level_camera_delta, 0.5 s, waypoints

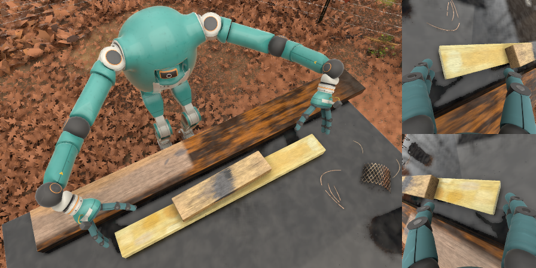R -295 905 190, 69 69 -22, -63 40 -67, 126, tips 0 -75 146, 12 74 147, -12 74 147. L 421 903 556, -22 71 -66, -90 -41 -14, 126, tips 0 75 145, 12 -74 147, -12 -74 147. Camera 1008, -2 86 51, 100 2 0

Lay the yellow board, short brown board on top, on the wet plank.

R510540494m500500500 L497542486
